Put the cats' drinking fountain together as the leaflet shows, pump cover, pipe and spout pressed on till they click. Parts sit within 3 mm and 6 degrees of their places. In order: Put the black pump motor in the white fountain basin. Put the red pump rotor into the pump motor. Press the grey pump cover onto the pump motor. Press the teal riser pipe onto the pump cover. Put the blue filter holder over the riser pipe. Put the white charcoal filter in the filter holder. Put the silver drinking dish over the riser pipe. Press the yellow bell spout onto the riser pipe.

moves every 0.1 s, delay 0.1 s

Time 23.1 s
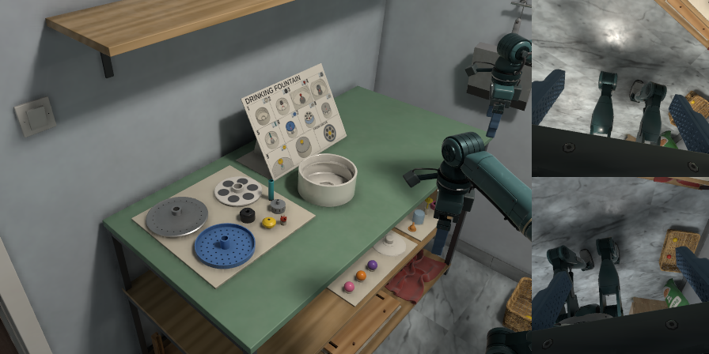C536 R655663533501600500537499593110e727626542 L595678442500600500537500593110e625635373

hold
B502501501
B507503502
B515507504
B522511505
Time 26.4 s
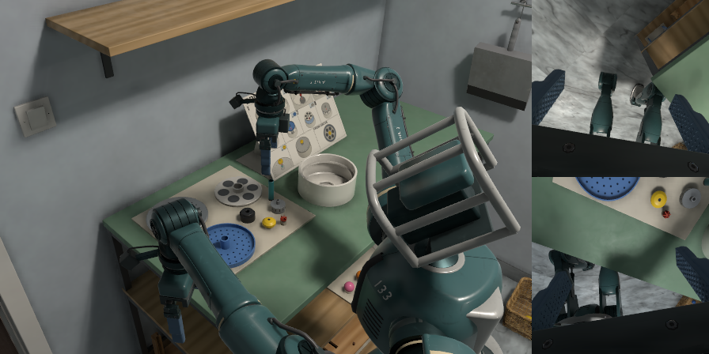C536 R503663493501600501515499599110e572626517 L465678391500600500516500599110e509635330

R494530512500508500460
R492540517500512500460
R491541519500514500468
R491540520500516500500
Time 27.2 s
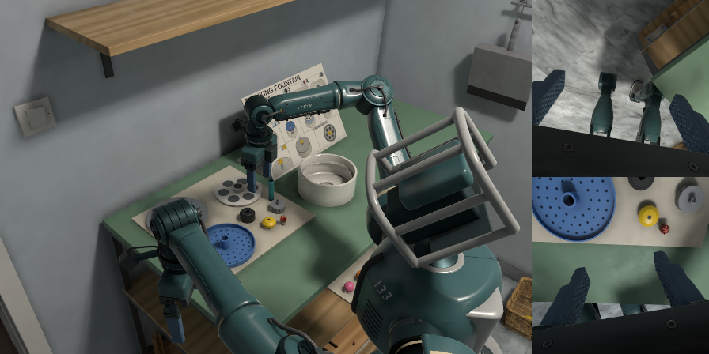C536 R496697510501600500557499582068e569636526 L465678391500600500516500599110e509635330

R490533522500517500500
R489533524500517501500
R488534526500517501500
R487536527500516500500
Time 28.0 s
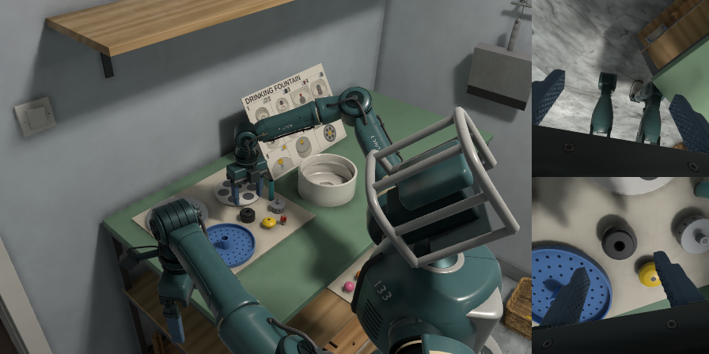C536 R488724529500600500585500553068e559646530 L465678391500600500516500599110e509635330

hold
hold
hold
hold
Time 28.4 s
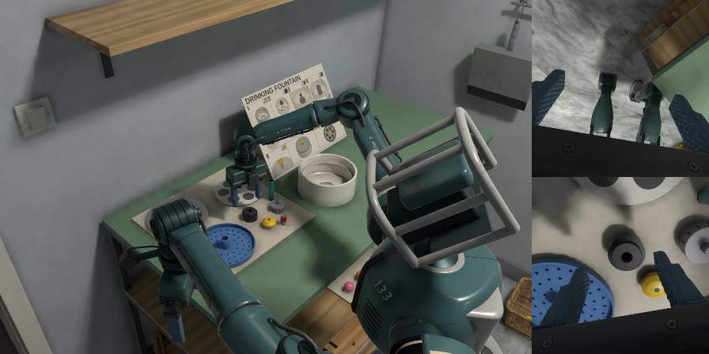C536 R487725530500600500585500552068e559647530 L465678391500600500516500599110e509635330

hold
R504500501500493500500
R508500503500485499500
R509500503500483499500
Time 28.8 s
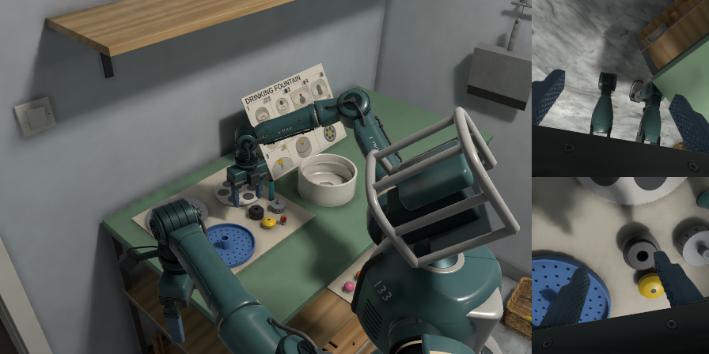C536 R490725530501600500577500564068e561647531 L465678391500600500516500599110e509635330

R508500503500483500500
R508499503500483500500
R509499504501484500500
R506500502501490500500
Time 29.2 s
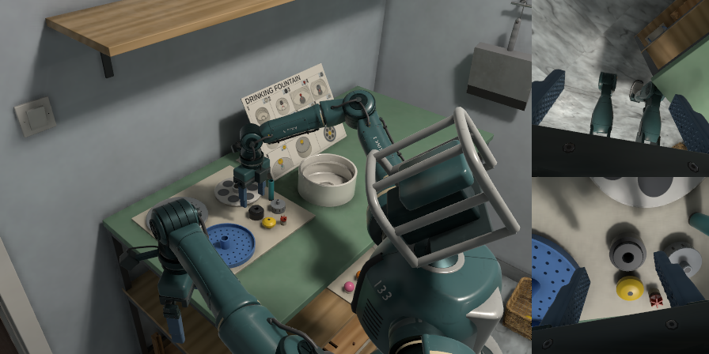C536 R493725532500600500560500580068e565649533 L465678391500600500516500599110e509635330

hold
hold
hold
R501510501499500500500
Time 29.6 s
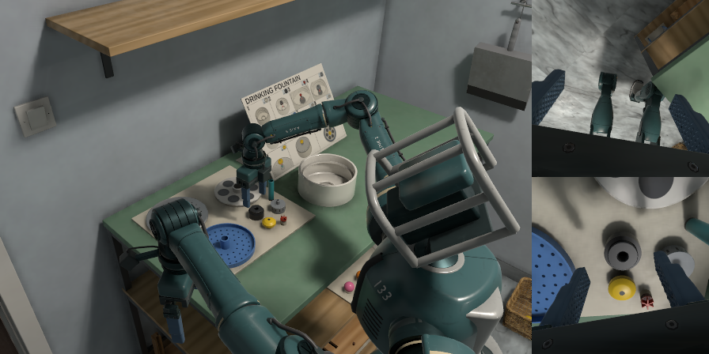C536 R493725532500600500559499581068e566649533 L465678391500600500516500599110e509635330

R502520501499500500494
R502524500
R502523499500500500493
R501519499
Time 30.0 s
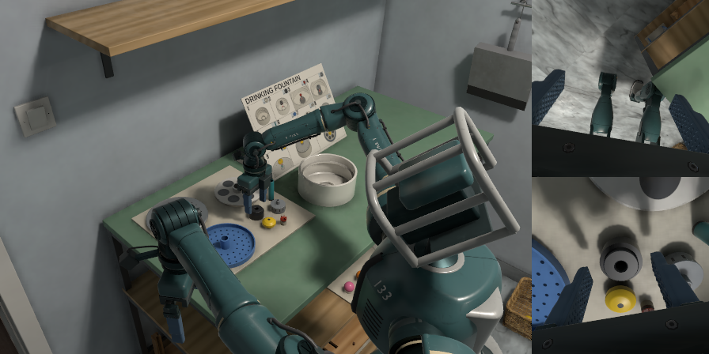C536 R494734532501600500559500581057e564652534 L465678391500600500516500599110e509635330

R501515500
R500508500
hold
hold
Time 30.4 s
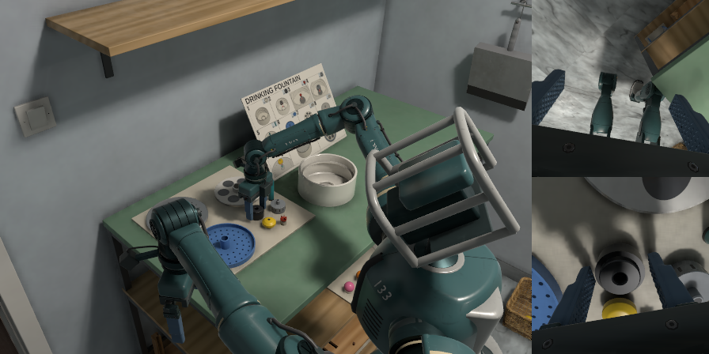C536 R494738531501600500559500581057e563654535 L465678391500600500516500599110e509635330

R500499500500500500482
hold
hold
hold
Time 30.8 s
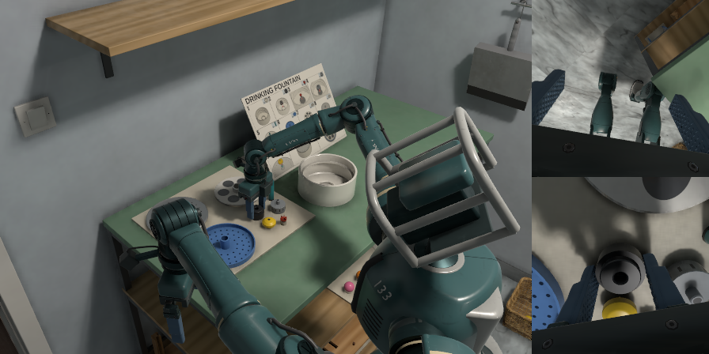C536 R494738531501600500559500581047e563653535 L465678391500600500516500599110e509635330

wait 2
R499489500500501500500
R497477501500502501500
R494467507500504501500
R494463515500507500500
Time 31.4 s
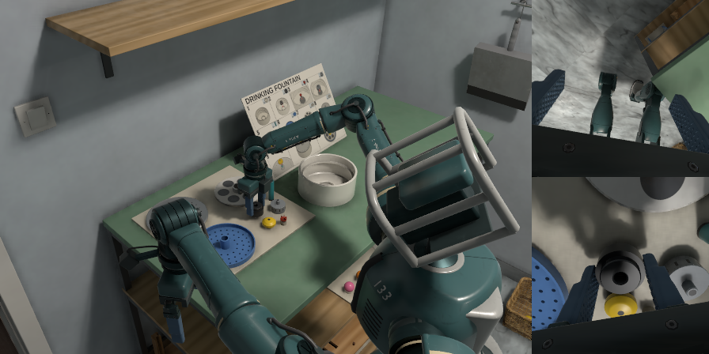C536 R493730533500600500561500579047e565651534 L465678391500600500516500599110e509635330

R510465519500509499500
R530469520500509499500
R542473519500510500500
R544476518500511500500
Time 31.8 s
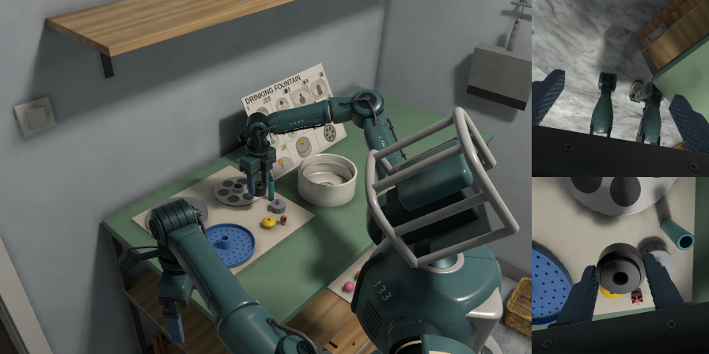C536 R500717540500600500570500571047e578651536 L465678391500600501516500599110e509635330

R540482515500510499500e540525511
R535487513500509499500
R533489513500509499500e529517503
R534491513500508499500e530497495
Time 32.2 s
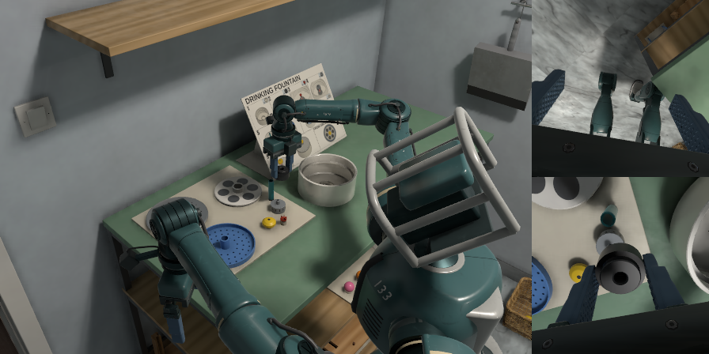C536 R517709546499600499580501560047e594661539 L465678391500600500516500599110e509635330

R535494515500509499500e531486490
R537500518500510499500e532484487
R541508522500511499500
R540518524500511499500
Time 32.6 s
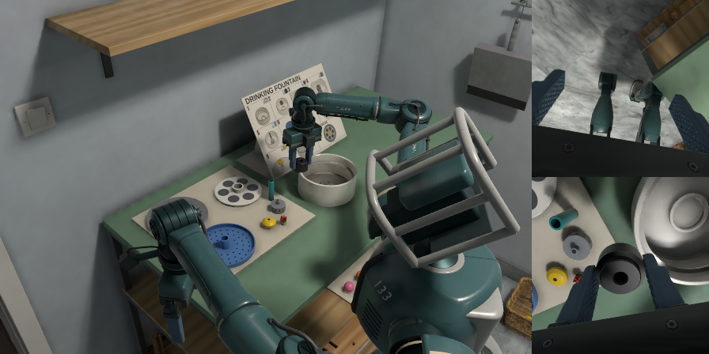C536 R535708555499600499589501546047e608655534 L465678391500600501516499599110e509635330

R535529524500510500500
R530537523501509500500
R527540521501508500500
R521537517501506499500
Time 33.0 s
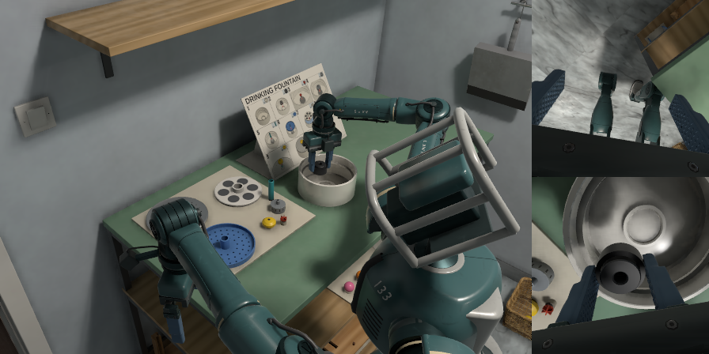C536 R548721563499600499594501534047e615654531 L465678391500600501516499599110e509635330

R512531509500504499500
R504522503500502500500
R501510501
hold
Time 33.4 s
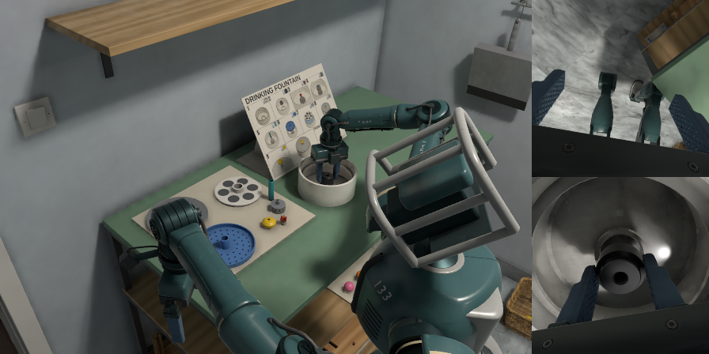C536 R553733567500600500596500529047e615655531 L465678391500600500516500599110e509635330

hold
hold
R499503500
R499506500
R500507500
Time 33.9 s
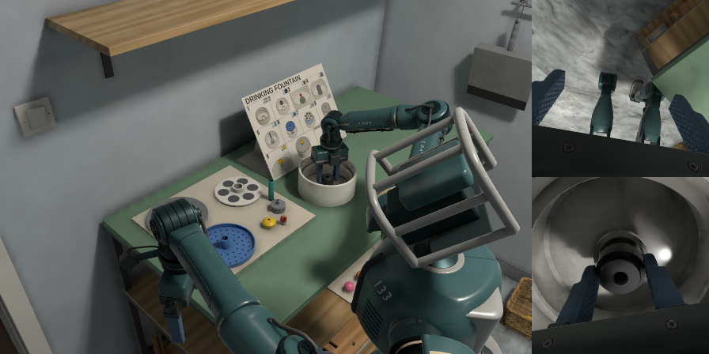C536 R552734567499600500596501529047e614656532 L465678391500600500516500599110e509635330

R500507500
R500507500
R500506500
R500503500
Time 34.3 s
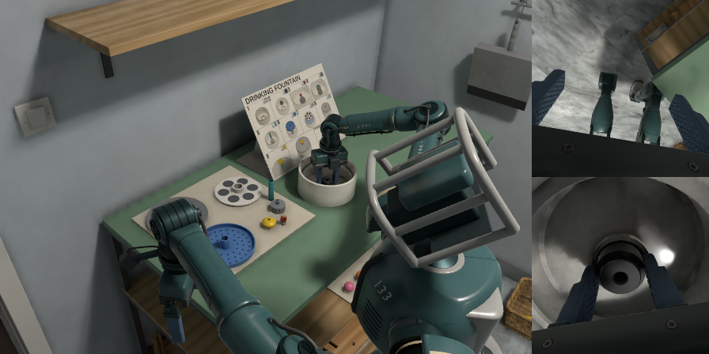C536 R552737567500600500596501529047e614656532 L465678391500600500516500599110e509635330

hold
hold
R500500500500501500515
hold
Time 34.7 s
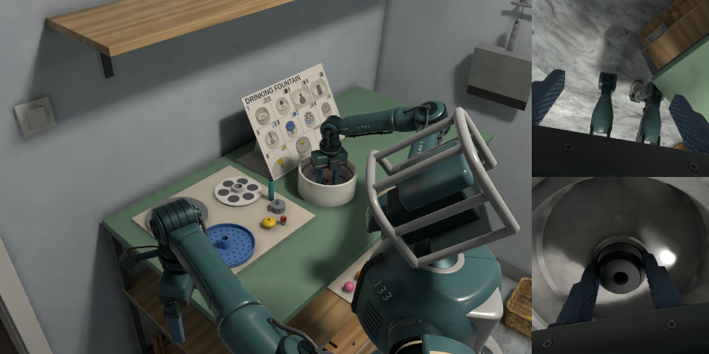C536 R552738567499600500596501529048e614657532 L465678391500600500516500599110e509635330

hold
hold
hold
hold
R500487500500499500500
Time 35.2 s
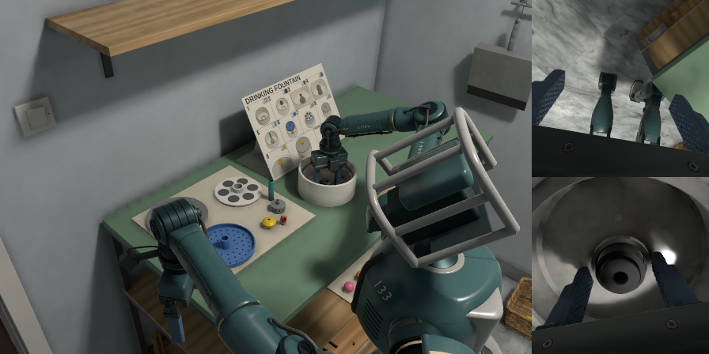C536 R552737567500600500596500529062e614656532 L465678391500600500516500599110e509635330

R500472499500497500476
R497459496500492500500
R493454491500487500500
R487457483500484500500
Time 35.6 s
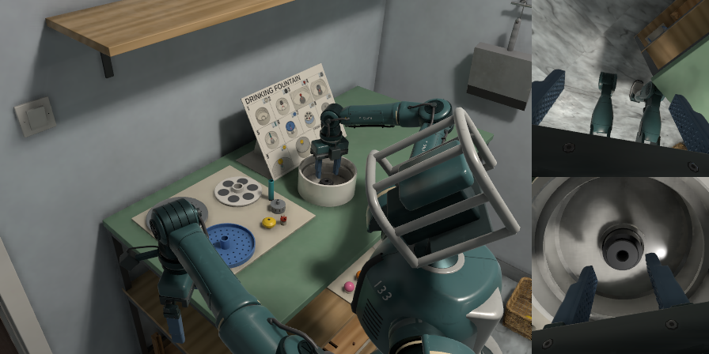C536 R551722565499600500592501539043e616653530 L465678391500600500516500599110e509635330

R481467476500482500500
R477480472500482500500
R476491470500482499500
R475499469500482499500
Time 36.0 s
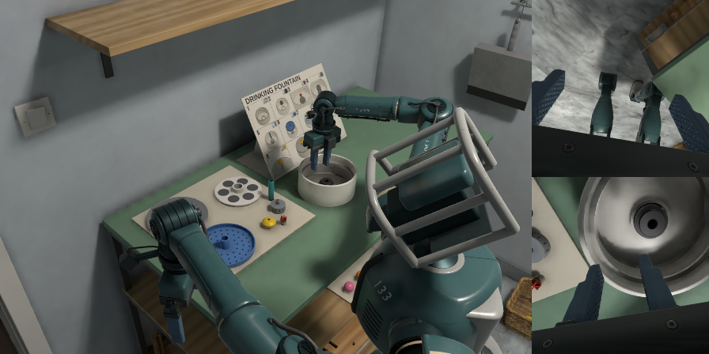C536 R540712552500600500576499565038e613654531 L465678391500600500516500599110e509635330

R475504469499482500500
R475508469499482500500
R476511470500482500500
R475513469500482501500
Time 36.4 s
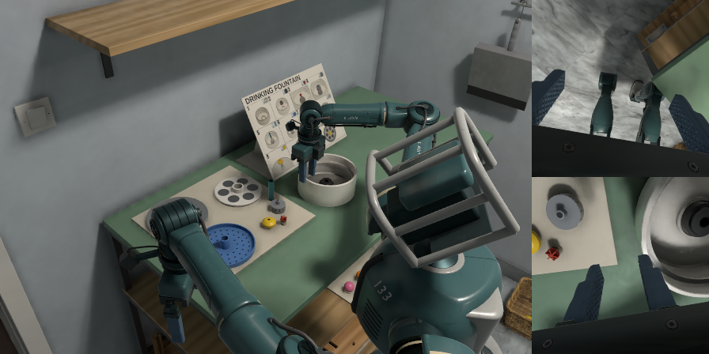C536 R529715539501600500555500583038e605660537 L465678391500600500516500599110e509635330

R475514468500482501500
R474519468500482500500
R475523469500484500500e460570513
R479528475499487500500e468563506
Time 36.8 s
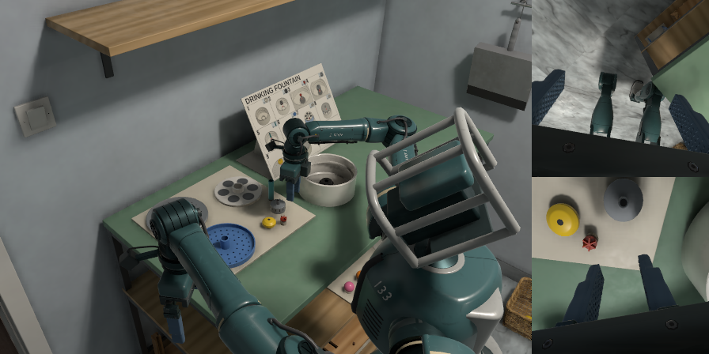C536 R518724525500600500533500595038e591681543 L465678391500600500516500599110e509635330

R485528483500490500500
R493519490500494500500
hold
hold
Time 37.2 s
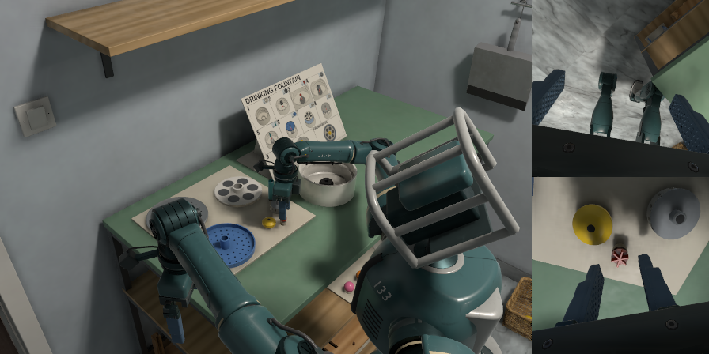C536 R515731522500600500526500597038e586691543 L465678391500600500516500599110e509635330

hold
R499506501
R498512501501500500491
R498514501
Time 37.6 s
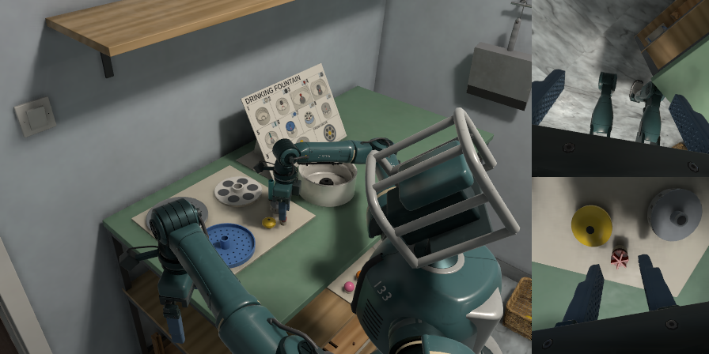C536 R515733522500600500526500597037e586691543 L465678391500600500516500599110e509635330

R499511500
R500506500
hold
hold
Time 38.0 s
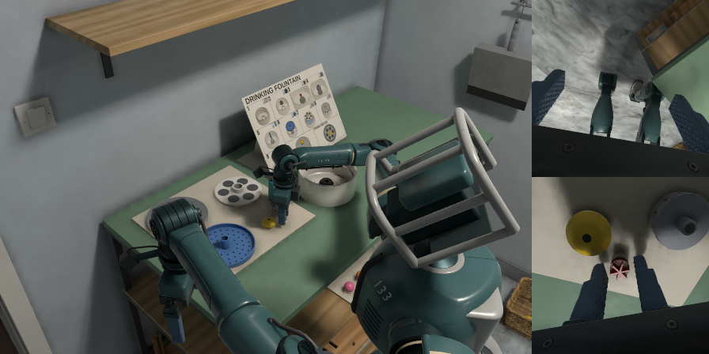C536 R515736522500600500526500597029e586692543 L465678391500600500516500599110e509635330

R500500500500500500482
hold
hold
hold
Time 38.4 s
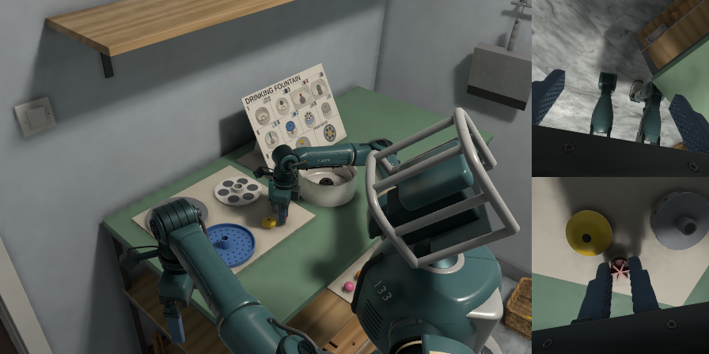C536 R515736522500600500526500597019e586692543 L465678391500600500516500599110e509635330

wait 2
R500495500
R500489500
R500484500500501500500
R501480501500503500500
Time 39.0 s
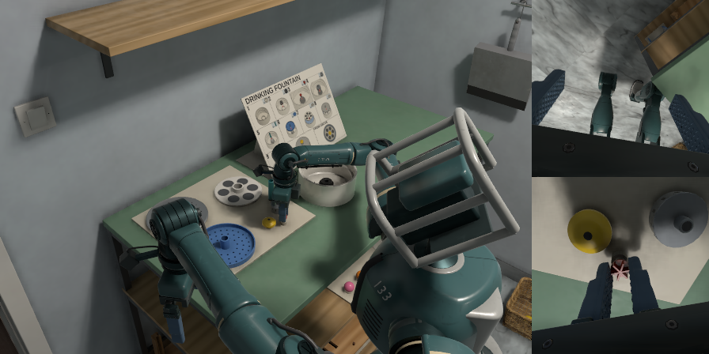C536 R515733522500600500526500597019e585692543 L465678391500600500516500599110e509635330

R505469506500508500500
R510460512500513500500
R516462520499517500500
R521470526499518500500
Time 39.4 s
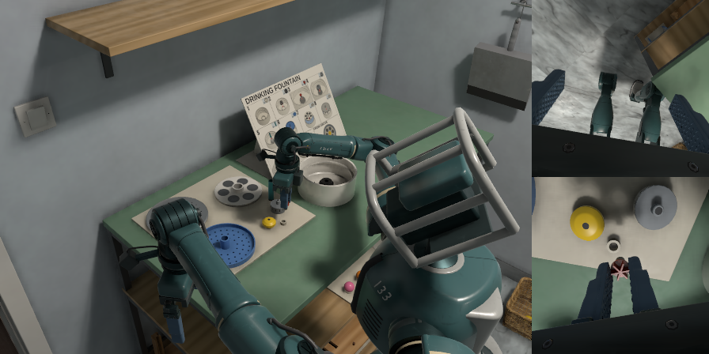C536 R518719526500600500539500592019e589685543 L465678391500600500516500599110e509635330

R524479529500518500500
R525486530500519500500
R525492531500520500500
R525497532500519500500
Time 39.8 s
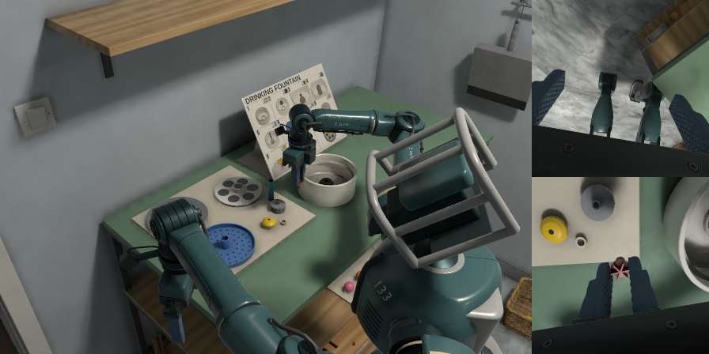C536 R530711540500600500567500574019e605663537 L465678391500600501516500599110e509635330

R525500532500518500500
R526501532500519500500
R527504533500519500500
R528509534500518500500
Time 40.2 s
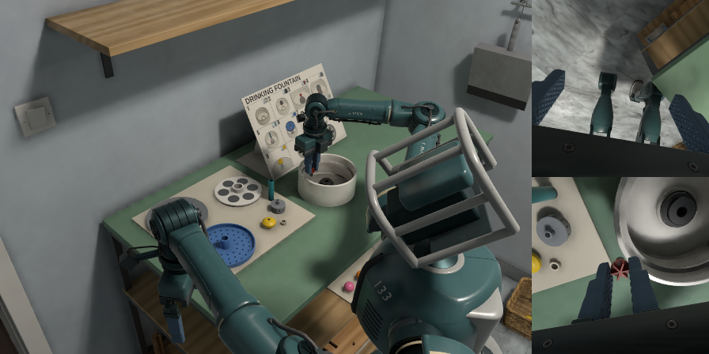C536 R540711552500600499583501555019e613656532 L465678391500600501516499599110e509635330

R527519534500518500500
R524527532501517499500
R516529521501511499500
R507526509500506500500
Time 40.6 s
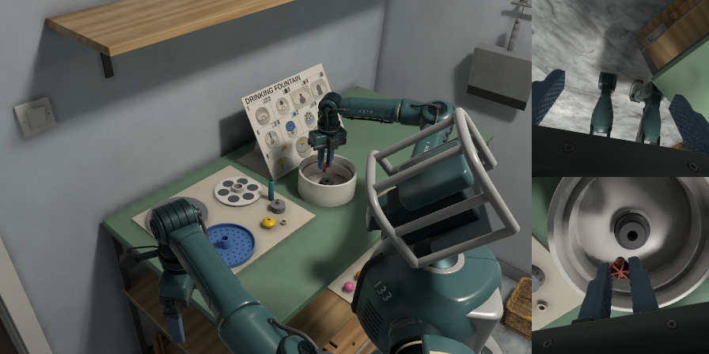C536 R551720566500600500595500533019e616655530 L465678391500600501516500599110e509635330

R501516502
R500505500
R500500499
hold
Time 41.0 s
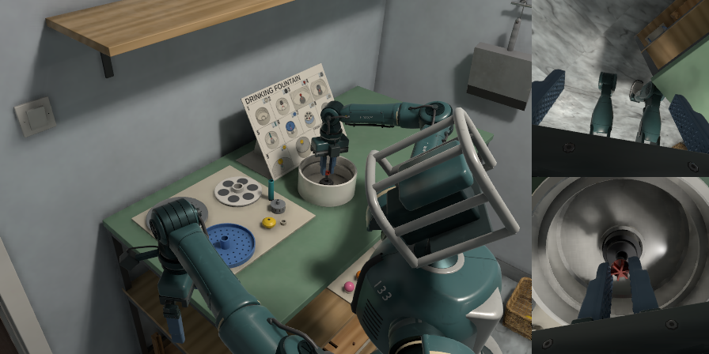C536 R552725567500600499596501530019e616656531 L465678391500600500516500599110e509635330

R500501500
R500505500501500499500
R501509500502500498500
R501511499501500498500
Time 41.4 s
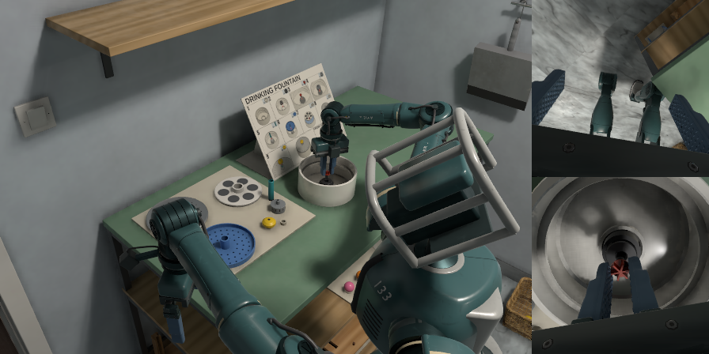C536 R552727567501600501596499530019e616656531 L465678391500600500516500599110e509635330

R500511500
R500511500
R500510500
R500506500
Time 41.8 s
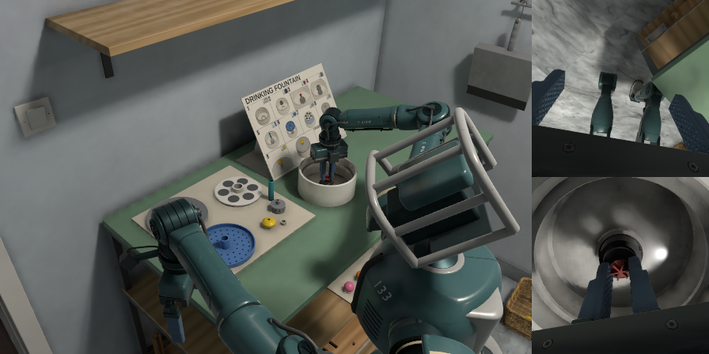C536 R552732567502600501596498530019e615657532 L465678391500600500516500599110e509635330

hold
R500500500
hold
R500500500500500500515
hold
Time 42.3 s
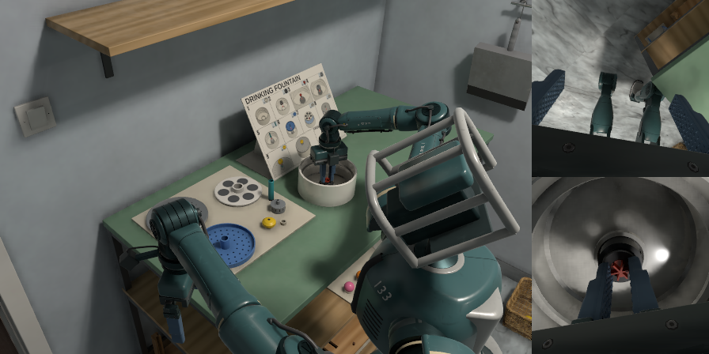C536 R552733567502600501596498530025e615657532 L465678391500600500516500599110e509635330

hold
hold
hold
hold
R499488499
